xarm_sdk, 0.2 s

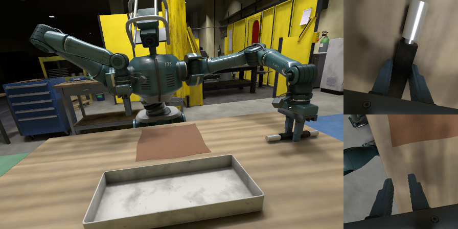R 275 -154 957, 1 0 -100, 100 -9 1, 25. L 551 406 872, 1 0 -100, -100 9 -1, 27. Base. Camera 1004 -79 1172, -93 14 -33, 18 98 -9
right.set_servo_cartesian([275.3, -153.8, 957.4, 179.5, -0.1, 84.8])
right.set_gripper_position(191)
left.set_servo_cartesian([551.4, 406.1, 872.5, -179.6, 0.1, -95.4])
left.set_gripper_position(206)
base.move(0.0, 0.0, 0.0)

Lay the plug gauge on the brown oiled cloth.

right.set_servo_cartesian([275.2, -153.8, 957.4, 179.5, -0.1, 84.8])
left.set_servo_cartesian([551.0, 405.9, 872.5, -179.6, -0.1, -95.3])
left.set_gripper_position(2)
base.move(-0.1, 0.1, 0.0)
